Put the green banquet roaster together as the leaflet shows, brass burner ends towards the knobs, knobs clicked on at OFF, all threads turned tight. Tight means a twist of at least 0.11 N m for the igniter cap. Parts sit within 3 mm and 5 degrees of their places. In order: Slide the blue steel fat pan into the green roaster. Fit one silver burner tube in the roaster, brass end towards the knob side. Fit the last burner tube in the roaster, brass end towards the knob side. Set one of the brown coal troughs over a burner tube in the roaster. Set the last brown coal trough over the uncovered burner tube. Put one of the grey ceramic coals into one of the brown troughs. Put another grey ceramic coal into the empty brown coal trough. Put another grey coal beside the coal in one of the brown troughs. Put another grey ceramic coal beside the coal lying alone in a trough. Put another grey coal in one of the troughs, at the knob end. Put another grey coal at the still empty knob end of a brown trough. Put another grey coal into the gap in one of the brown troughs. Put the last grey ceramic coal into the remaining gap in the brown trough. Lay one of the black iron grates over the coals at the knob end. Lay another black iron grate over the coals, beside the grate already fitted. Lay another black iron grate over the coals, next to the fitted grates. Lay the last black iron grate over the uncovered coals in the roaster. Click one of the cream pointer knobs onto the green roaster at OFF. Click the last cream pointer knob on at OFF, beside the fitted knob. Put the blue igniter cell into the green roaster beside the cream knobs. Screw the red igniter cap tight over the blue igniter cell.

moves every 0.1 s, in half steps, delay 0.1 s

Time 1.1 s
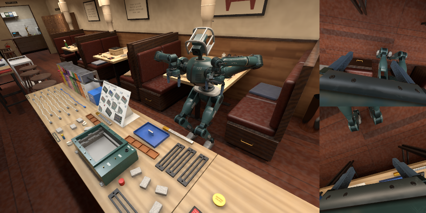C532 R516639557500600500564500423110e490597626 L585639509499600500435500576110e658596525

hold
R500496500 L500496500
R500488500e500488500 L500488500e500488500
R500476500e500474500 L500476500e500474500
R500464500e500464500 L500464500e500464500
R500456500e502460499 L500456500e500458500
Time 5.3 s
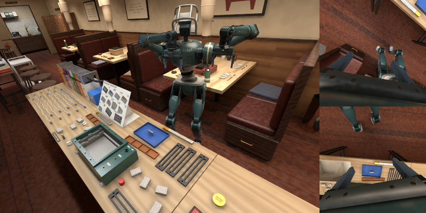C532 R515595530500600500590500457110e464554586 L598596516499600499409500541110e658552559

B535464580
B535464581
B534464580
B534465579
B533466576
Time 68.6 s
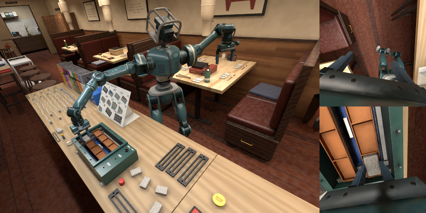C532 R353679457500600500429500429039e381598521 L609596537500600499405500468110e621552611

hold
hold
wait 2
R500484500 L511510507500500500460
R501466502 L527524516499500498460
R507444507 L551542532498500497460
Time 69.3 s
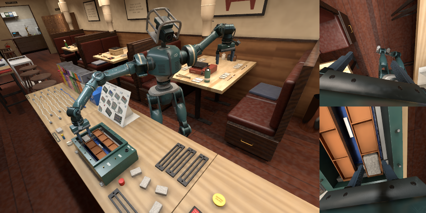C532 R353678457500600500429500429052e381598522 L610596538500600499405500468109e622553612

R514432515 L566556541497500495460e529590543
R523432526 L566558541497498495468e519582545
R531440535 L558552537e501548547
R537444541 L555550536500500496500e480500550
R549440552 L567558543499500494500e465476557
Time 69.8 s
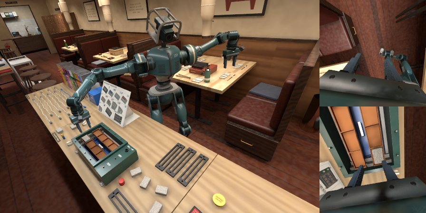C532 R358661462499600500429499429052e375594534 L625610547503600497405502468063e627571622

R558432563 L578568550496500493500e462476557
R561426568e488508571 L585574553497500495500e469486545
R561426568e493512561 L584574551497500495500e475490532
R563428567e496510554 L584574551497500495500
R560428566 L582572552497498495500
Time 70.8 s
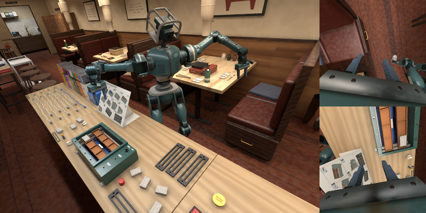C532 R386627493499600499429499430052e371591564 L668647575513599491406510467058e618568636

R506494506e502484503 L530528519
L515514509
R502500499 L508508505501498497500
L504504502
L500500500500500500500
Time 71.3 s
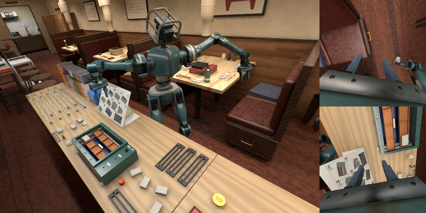C532 R388624495500600500429499429052e372588566 L676655580515598491406511467058e620572636

L500500500
hold
hold
B499500495
B498499486
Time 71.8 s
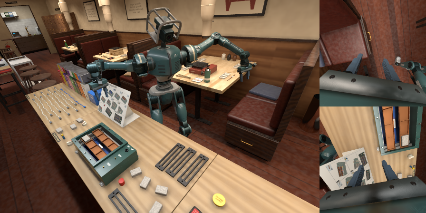C532 R388625495500600500429500429052e372588566 L676655580515598491406511467058e620572636

B497498475
R498500501 B496497465
B494496455
B493496447
B492496439
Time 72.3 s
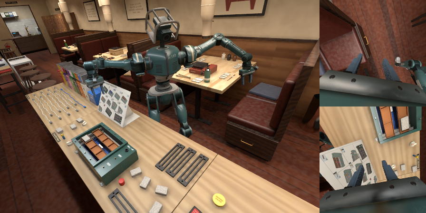C532 R375624511500600500421500439052e368588580 L672655560514598489403511479058e623572624

B491495433
B491494428
B490494424
B490495421
B490495420
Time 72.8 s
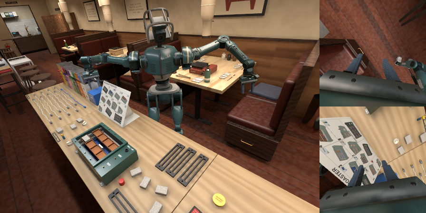C532 R355625551500600500408500462052e367588618 L654655520511598486401511505058e624572596

B490494420
B490494421
B490494424
B490495428
B491495434
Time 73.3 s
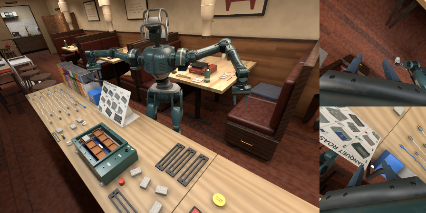C532 R346625599500600500400500490052e377588660 L623655482506598483407511534058e616572563

B492495440
B494496448
B495497457
B496498466
B497498476
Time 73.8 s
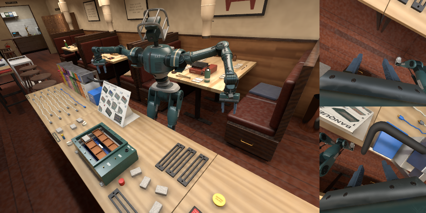C532 R348624632500600500401500510052e392588688 L596655463503598482415511552058e605572542

B498499486
B499499494
B499498492
B499497483
B498495471
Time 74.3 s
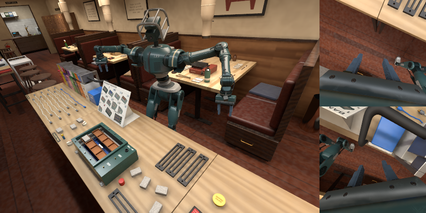C532 R350624640499600500401499515052e396588695 L589655459501598482418511556058e601572537

B497494461
B496492452
B496491444
B495490436
B495489430
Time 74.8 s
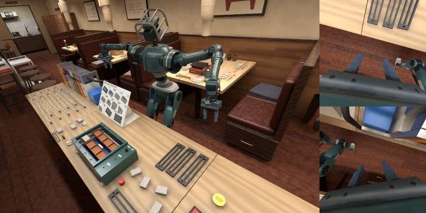C532 R356624668500600500405499532052e409588712 L560655448498598482429511569058e587572525

B494488425
B494487422
B493487420
B494487420
B494488421
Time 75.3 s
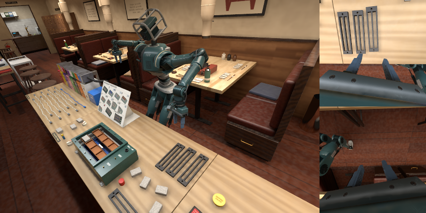C532 R376625711500600500418500558052e439588737 L509655442494598484452511587058e558572508

B494488423
B494488427
B495489433
B495491439
B496492447
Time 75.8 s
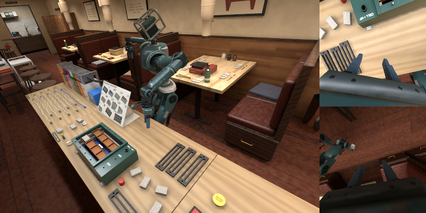C532 R406625745500600500437500578052e475588753 L461655450489598486477511597058e525572500

B496493456
B497494465
B498496475
B500498486
B500499494
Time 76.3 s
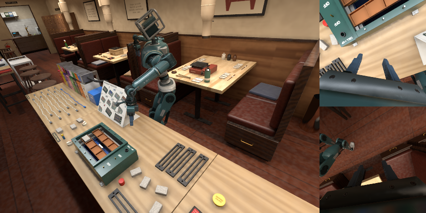C532 R424625758500600500448500586052e496588757 L438655458487598487490512599058e506572499

B502501492
B504503483
B507505471
B510507461
B513508452
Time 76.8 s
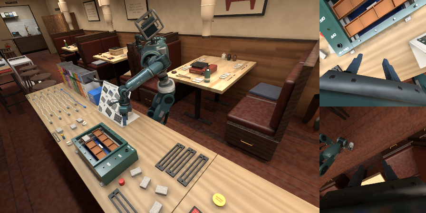C532 R431624761500600500454499589052e502588755 L425655460486598488497511599058e497572497

B515509444
B516510437
B518511431
B519512426
B520512422
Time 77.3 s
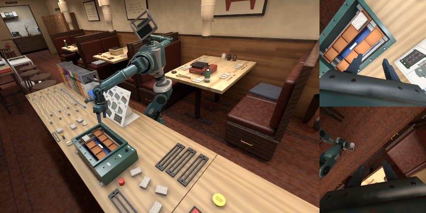C532 R454624765500600501476499597052e521588744 L380655474484598492520511597058e461572493

B520512420
B521513420
B521513420
B520512422
B519511426
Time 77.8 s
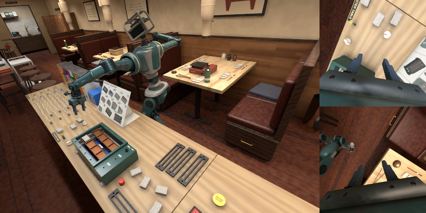C532 R485624762500600501506499600052e543588723 L328655506483598497548511587058e411572501

B518511432
B516510438
B514509445
B512508453
B509506462
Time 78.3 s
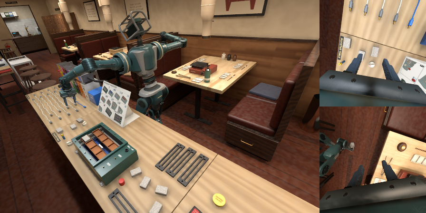C532 R508624754500600501529499596052e556588701 L295655542482598501567511573058e373572518

B507505472
B504503483
B502501493
hold
hold
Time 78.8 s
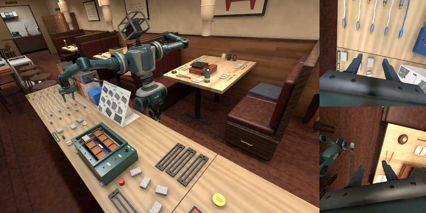C532 R515624750500600501536499593052e559588692 L287655555482598502572511568058e360572527

hold
hold
L495510484
L488522465501498502500
L479540440500498504500
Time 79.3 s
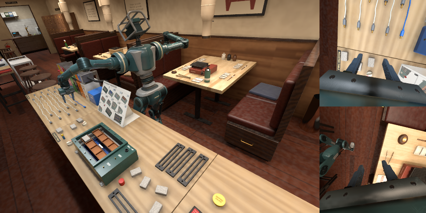C532 R515625750500600500536500593052e559588692 L286656552482598502572511568058e360572527

L472552416500498504500
L467560402501496506500
L465564399501496506500
L464566397500496507500
L464566397500496507500
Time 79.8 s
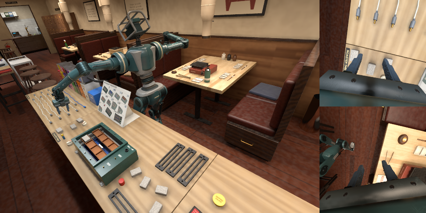C532 R515624750500600500536500593052e559588692 L278671528478597503569514571058e357579527

L469558409500496504500
L476548423500496504500
L483534447
L488518470
L493508485499500503500
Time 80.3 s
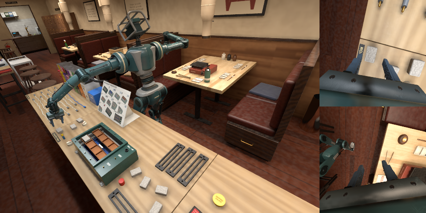C532 R515624750500600500536500593052e559588692 L272684508474597502567516572058e346593534

L496504493
hold
L500502500
hold
hold
hold
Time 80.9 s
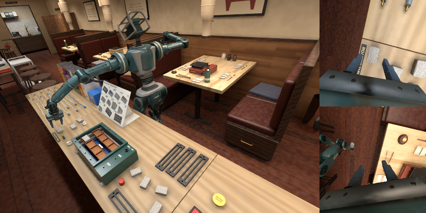C532 R515624750500600500536500593052e559588692 L271685507473596502567517572058e344595536

L499508498
L497516499
L497514499
L497506499
hold
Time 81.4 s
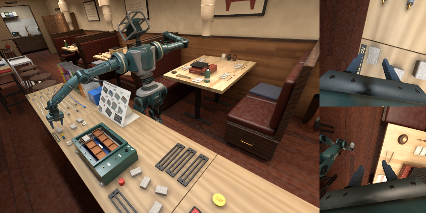C532 R515624750500600500536500593052e559588692 L271687507473596502567518572058e343597538

hold
hold
R500508500e500508500 L500508500e500508500
R500524500e500524500 L500522500e500522500
R500536500e500538500 L500536500e500536500
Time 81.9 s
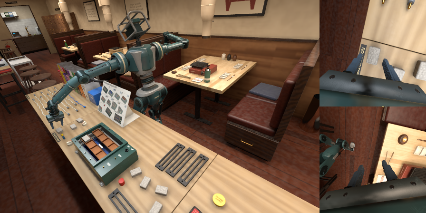C532 R515626750500600500536500593052e559588692 L271688507473596502567517572058e343598538

R500538500e500542500 L500542500e500540500
R500532500e500536500 L500534500e500536500
R500518500e500520500 L499518498e500520500
R500506500 Le500504500
hold
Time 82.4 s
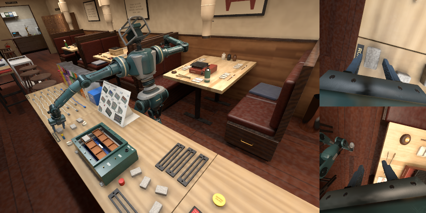C532 R515634750500600500536499593052e559597692 L270696507473596502567517572058e343607538

hold
hold
L498502501495500496473
L496504500490498492500
L492506503489498490500
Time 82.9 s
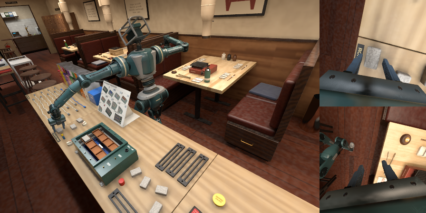C532 R515634750500600500536500593052e559597692 L270696507475597499567518572053e342607539

L494506501491498489500
hold
hold
L501506502499500498500
hold
